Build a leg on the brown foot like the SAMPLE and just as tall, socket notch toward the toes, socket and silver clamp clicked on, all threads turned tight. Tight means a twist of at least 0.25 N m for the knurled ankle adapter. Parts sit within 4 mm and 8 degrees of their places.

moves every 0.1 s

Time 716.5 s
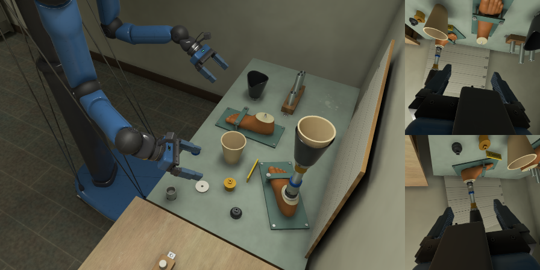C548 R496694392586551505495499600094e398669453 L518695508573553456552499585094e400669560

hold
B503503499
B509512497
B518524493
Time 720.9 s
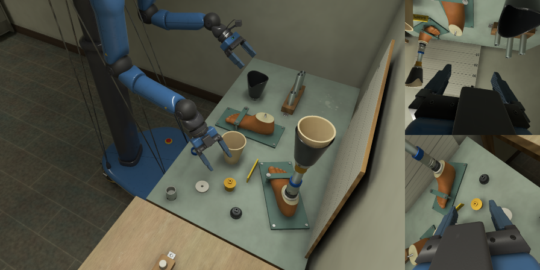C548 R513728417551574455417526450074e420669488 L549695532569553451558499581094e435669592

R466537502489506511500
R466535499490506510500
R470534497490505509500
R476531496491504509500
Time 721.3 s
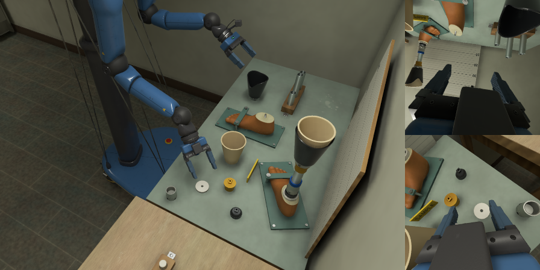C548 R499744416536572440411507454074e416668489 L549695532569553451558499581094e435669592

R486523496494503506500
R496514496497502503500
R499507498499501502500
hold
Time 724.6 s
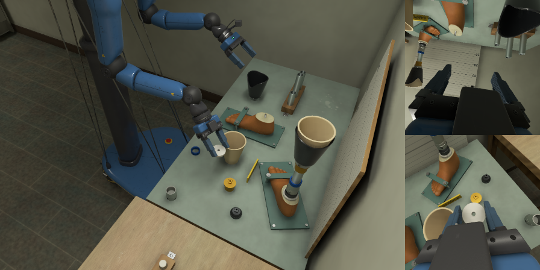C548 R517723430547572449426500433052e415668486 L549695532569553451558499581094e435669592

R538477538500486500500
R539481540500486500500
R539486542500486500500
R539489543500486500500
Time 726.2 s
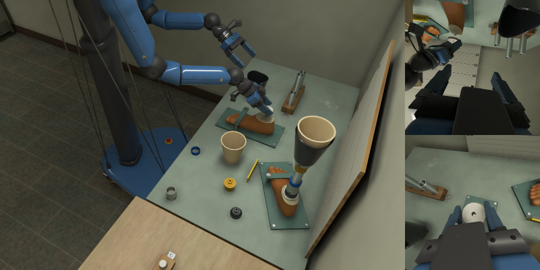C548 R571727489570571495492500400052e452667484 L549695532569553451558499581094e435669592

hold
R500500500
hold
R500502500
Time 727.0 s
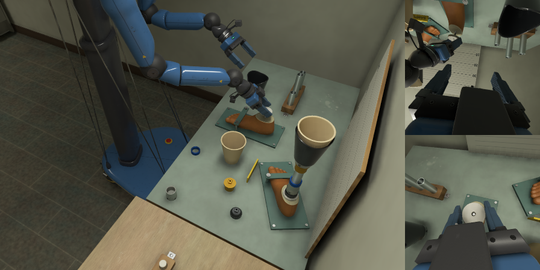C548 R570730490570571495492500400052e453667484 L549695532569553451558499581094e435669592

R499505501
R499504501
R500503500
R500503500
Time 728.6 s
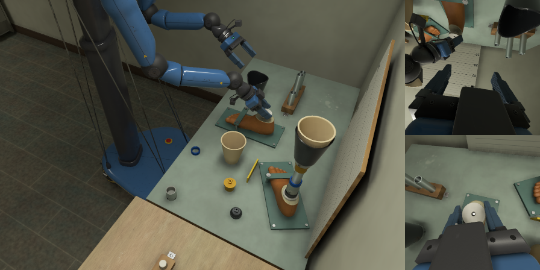C548 R571732490571571494492500400052e454666484 L549695532569553451558499581094e435669592

R500494500
R500496500
hold
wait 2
R499499500
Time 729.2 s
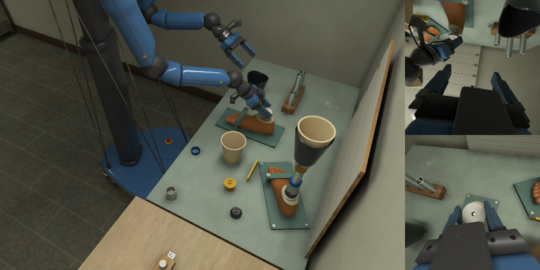C548 R571731490571571495492500400052e453666484 L549695532569553451558499581094e435669592

R498500501
R498501501
R499503500
R500503500
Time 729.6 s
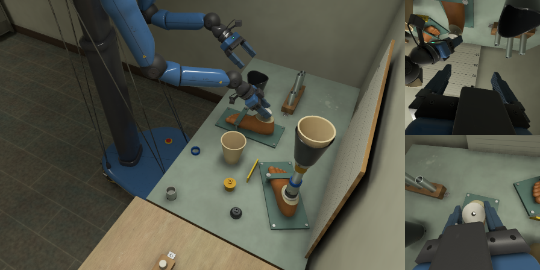C548 R570732490571571495492500400052e453666484 L549695532569553451558499581094e435669592

R501503500
R501503500
R500503500
R500504500
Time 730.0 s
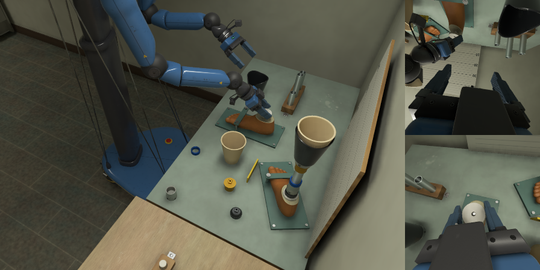C548 R571732490571570494492500400052e454666484 L549695532569553451558499581094e435669592

R500505500
R499506500
R498507501
R498506501
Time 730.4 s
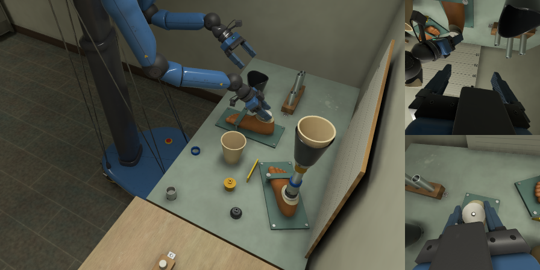C548 R571735490571570494492500400051e454666484 L549695532569553451558499581094e435669592

R498506501
R498505501
R498505501
hold
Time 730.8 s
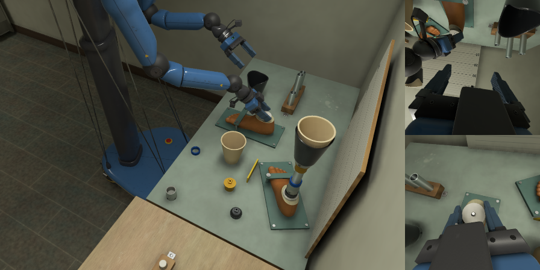C548 R571736490571570494492500400051e455666484 L549695532569553451558499581094e435669592

hold
hold
R500499500500500500500
hold
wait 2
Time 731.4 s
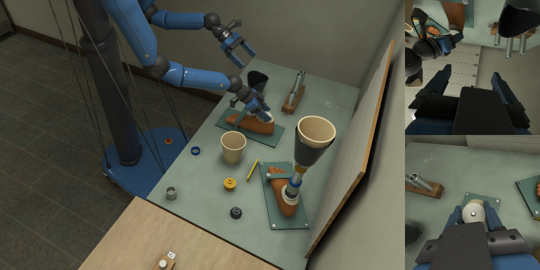C548 R571736490571570494492500400051e455666484 L549695532569553451558499581094e435669592

R500500500500500500519 L500500500516512489500
R498499501 L500500500531524477500
R490492501 L500499500537529473500
R480485501500498501515 L499500500537529474500
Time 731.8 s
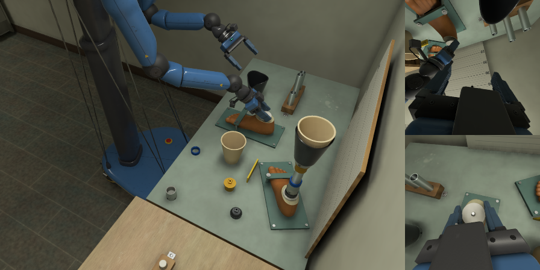C548 R570735490571570494492500400051e454666484 L550695532569553451572456553094e435669592

R470479495500493505500 L498499500537528473500
R470475485500488508500 L497498501537528473500
R474478474500485509500 L498499500537529473500
R479483466500484509500 L501499502535527476500
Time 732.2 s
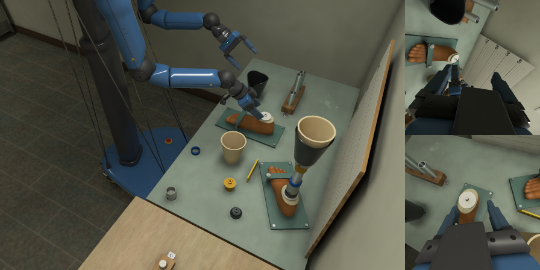C548 R558726484564577505508500400066e442669481 L548694532569553451554417487094e435669592

R482486460499484510500 L500498512525516487500
R483487456498484510500 L497493526514504498500
R484487454497485509500 L494489540510498503500
R483487452497485509500 L493487550511496505500
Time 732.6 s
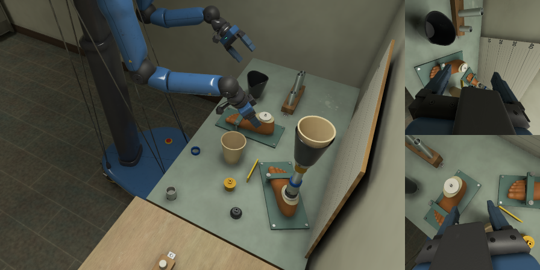C548 R550720466550585516531500405066e444668477 L548692542568560457543420457094e432668592

R483488450496484509500 L493487555513496506500
R485489449495484509500 L494487557514496506500
R486491448495485509500 L495488557515496505500
R486491447495485509500 L496488558515496505500
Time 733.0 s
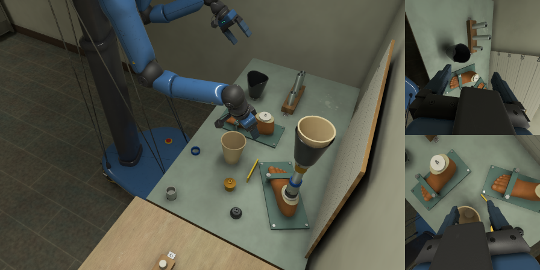C548 R543715444534592521552500415066e453666469 L544686567565572474551434445094e431668589

R486491447494485508500 L496487558515496505500
R486492447494485508500 L495486558516497505500
R486493447493484507500 L494486558516497505500
R487493448493484507500 L494485558516498504500
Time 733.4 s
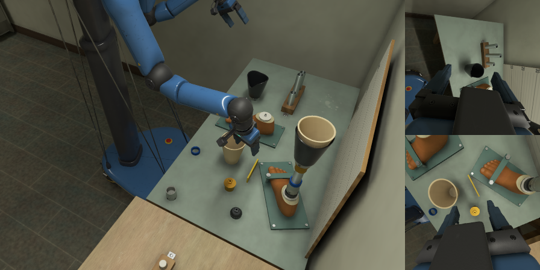C548 R537712421519596519571500430066e462660457 L542680592560580494558452434094e436669587

R487494449493485507500 L494484558517498503500
R488496449492485506500 L493483558517498503500
R488498451491484505500 L492482557517498502500
R489501454491484505500 L491480556517499501500
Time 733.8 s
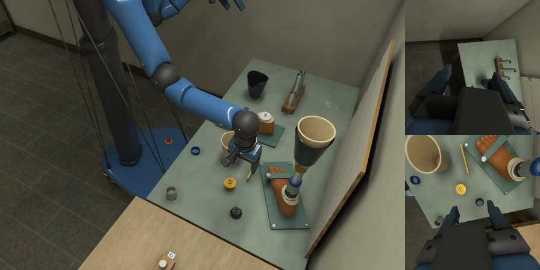C548 R532710399507599511586500449066e469653446 L539673616556581515560472425094e442670587

R490505461492486504500 L489479556517500501500
R493509469492488503500 L488478555517500501500
R496511482494491502500 L487478551516500500500
R498510493497495501500 L488478546515500499500
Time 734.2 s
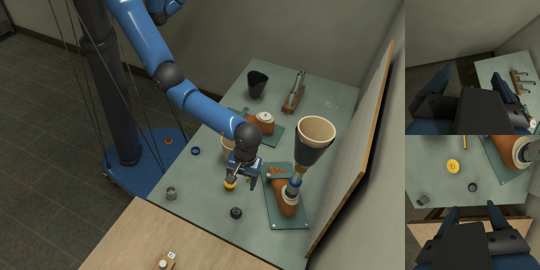C548 R529714385500600502594500465066e472648440 L533664639556576533560491420094e447670588

R499506499498498500500 L490483534511500499500
R500502500 L493489521507500499500
L497494510
L499498503
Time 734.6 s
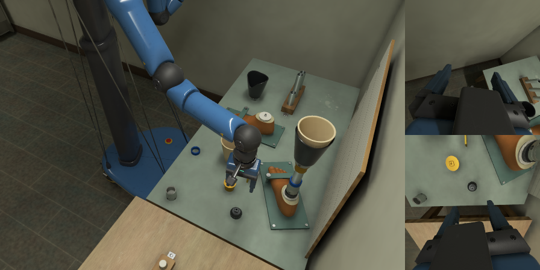C548 R529716385500600500594500467066e472648440 L530659650557571542559500419094e448670590

hold
hold
R500501500 L500501500
R500506500e501506499 L500506500e499506499
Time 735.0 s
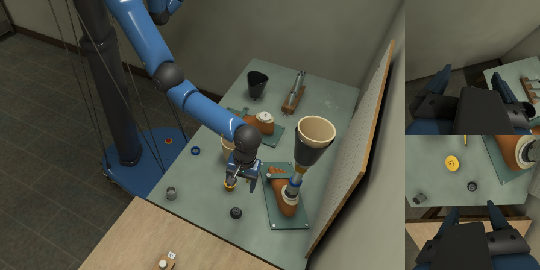C548 R529716385500600500594500467066e472648440 L530659650557571542559500419094e448670590

R500512500e501513499 L500513500e500514500
R500519500e500519500 L500519500e499519499
R500524500e501519499 L500524500e497520498
R500524500e501519499 L500524500e497520497
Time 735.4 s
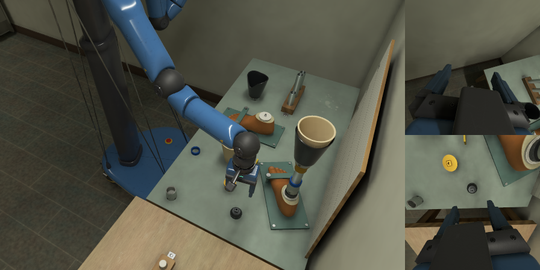C548 R529724385500600500594500467066e472655440 L530667650557571542559500419094e447677589

R500521500e500519500 L500520500e499520499
R500519500e500519500 L500519500e500520500
R499518500e500520500 L500518500e500520500
R500518500e500520500 L499518500e500520500
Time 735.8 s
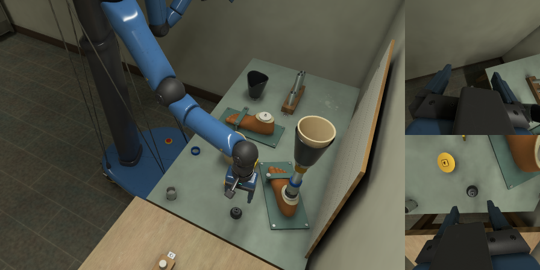C548 R529733385500600500594500467066e472664440 L530676650557571542559500419094e447685589

R500518500e500520500 L499519500e500520500
R500519500e500520500 L500519500e500520500
R500519500e500519500 L500519500e500520500
R500519500e500519500 L500519500e500520500
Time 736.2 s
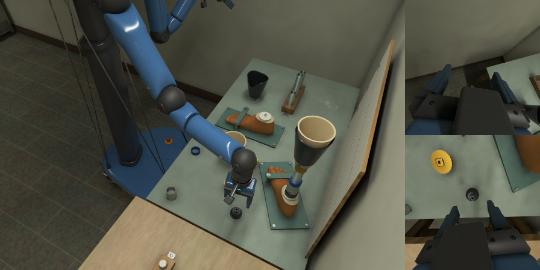C548 R529742385500600500594500467066e472672440 L530685650557571542559500419094e447694589

R500518500e500520500 L500519500e500520500
R500518500e500520500 L500518500e501520501
R500515500e500520500 L500514501e503520502
R500509500e500515500 L500508501e504515503
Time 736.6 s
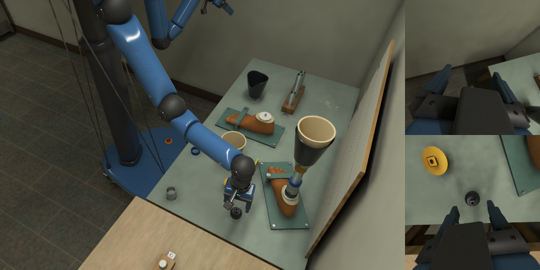C548 R529750385500600500594500467066e472681440 L530693650557571542559500419094e447703589

hold
hold
hold
hold
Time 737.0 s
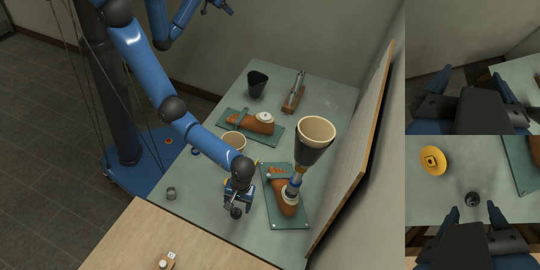C548 R529750385500600500594500467066e472683440 L530693650557571542559500419094e448704590

hold
R500510500
R499519501
R499525501
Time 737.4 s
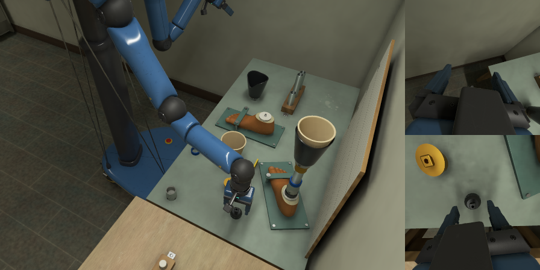C548 R529755385500600500594500467066e472682440 L530693650557571542559500419094e448704590

R500525499
R500518499500500500500
R500510500
R500504500
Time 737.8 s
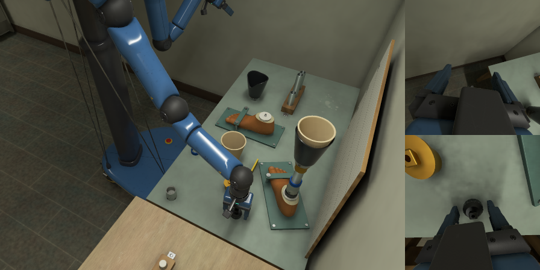C548 R529763385500600500594500467066e474680438 L530693650557571542559500419094e448704590

hold
hold
R500500501500500500460
R500500500500500500460
R500500500500500500460
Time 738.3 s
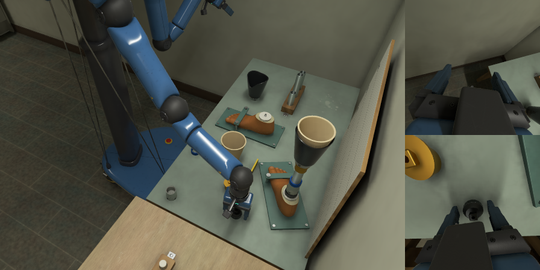C548 R529763385500600500594500467066e474680438 L530693650557571542559500419094e448704590

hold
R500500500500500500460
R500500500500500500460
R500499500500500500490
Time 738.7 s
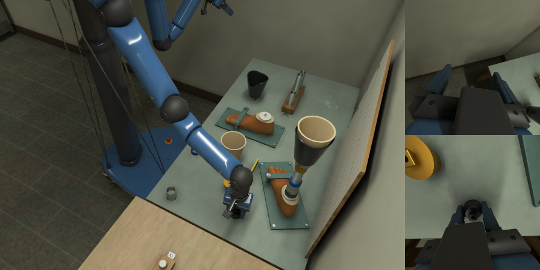C548 R529763385500600500594500467042e474679438 L530693650557571542559500419094e448704590

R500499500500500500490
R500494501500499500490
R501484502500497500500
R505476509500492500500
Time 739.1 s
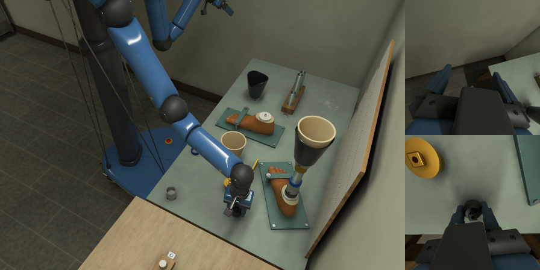C548 R529759386500600500596500470042e473681439 L530693650557571542559500419094e448704590

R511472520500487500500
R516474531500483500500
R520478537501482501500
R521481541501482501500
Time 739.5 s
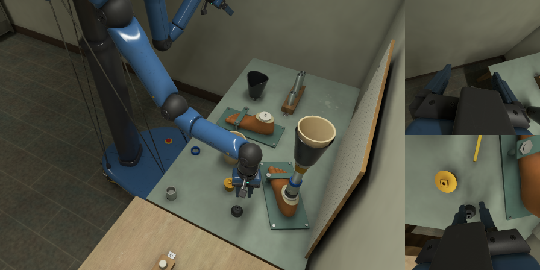C548 R537748400500600500600500495031e473685447 L530693650557571542559500420094e448704590

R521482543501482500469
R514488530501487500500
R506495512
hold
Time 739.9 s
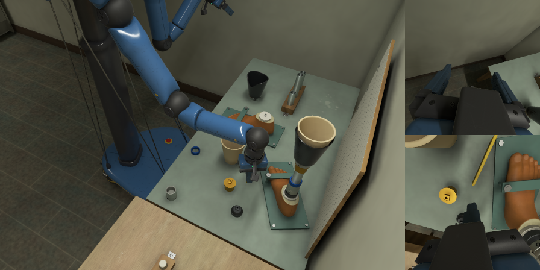C548 R542743410499600501599500511000e475687452 L530693650557571542559500419094e448704590

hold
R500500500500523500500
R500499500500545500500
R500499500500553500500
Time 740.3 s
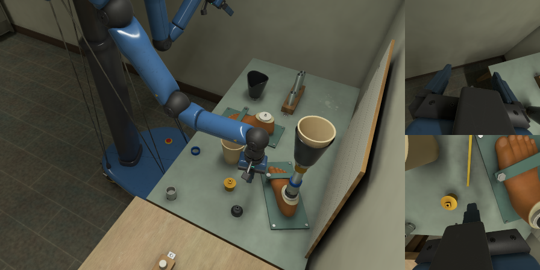C548 R542743410500600501595500468000e475687452 L530693650557571542559500419094e448704590

R500500500500554501500
R500500500500554501500
R499500498500552500540
R494500489500536500540
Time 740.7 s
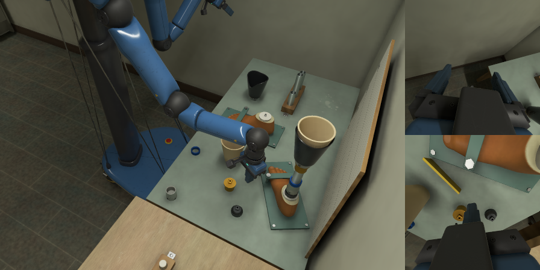C548 R541744409500600501546501411000e475687452 L530693650557571542559500419094e448704590

R488500478500519500540
R482500466500513500540
R478503459499514500540
R480508461499516500540
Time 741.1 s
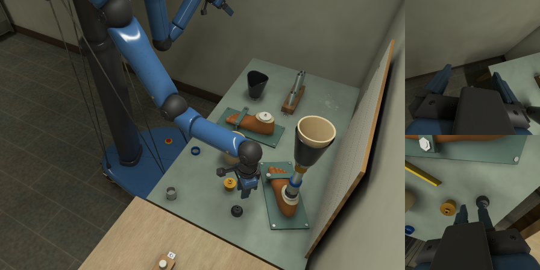C548 R533745394500600500524500403034e473685446 L530693650557571542559500419094e448704590

R484513469500515500540
R491514482500511500500
R496511493499506500500
R499506499
